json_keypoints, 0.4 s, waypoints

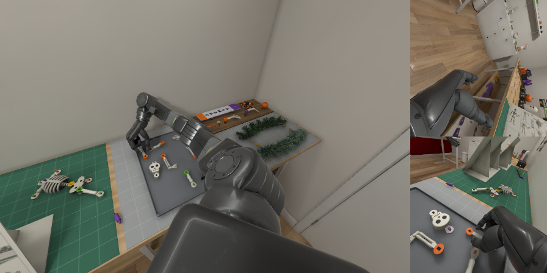R 458 -428 40, -33 18 -93, 48 88 0, 10, tips 15 28 124, 16 63 126, 6 43 74, -10 40 66, -21 39 59. L 404 608 102, 100 0 -6, 3 -82 57, 96, tips 15 12 123, 21 -106 124, 4 -106 125, -13 -107 122, -28 -104 102. Base. Head -69 41. Camera 32 -79 555, 25 -70 -66, -93 -36 2
{"right": {"points": [497.3, -449.5, 151.3, 450.4, -441.0, 40.1, 464.6, -414.7, 40.1], "thumb": [15.4, 28.0, 124.4], "index": [15.5, 62.5, 126.0], "middle": [6.0, 43.2, 74.0], "ring": [-10.3, 40.0, 66.3], "little": [-21.0, 39.1, 59.5]}, "left": {"points": [284.3, 608.1, 109.0, 406.0, 560.5, 135.0, 402.1, 656.1, 69.3], "thumb": [15.1, 12.0, 123.1], "index": [21.1, -105.7, 124.2], "middle": [4.0, -106.2, 125.3], "ring": [-12.5, -106.9, 121.5], "little": [-28.1, -104.4, 102.2]}, "base": [0.0, 0.0, 0.000], "head": [-1.208, 0.718]}

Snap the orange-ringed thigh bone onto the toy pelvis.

{"right": {"points": [505.0, -453.9, 144.9, 460.6, -440.6, 33.8, 470.3, -423.1, 33.8], "thumb": [14.5, 35.4, 124.4], "index": [16.3, 51.1, 126.1], "middle": [6.0, 43.3, 74.2], "ring": [-10.4, 40.2, 66.4], "little": [-20.6, 38.9, 59.3]}, "left": {"points": [284.2, 608.1, 109.1, 405.9, 560.4, 135.1, 402.1, 656.0, 69.4]}}
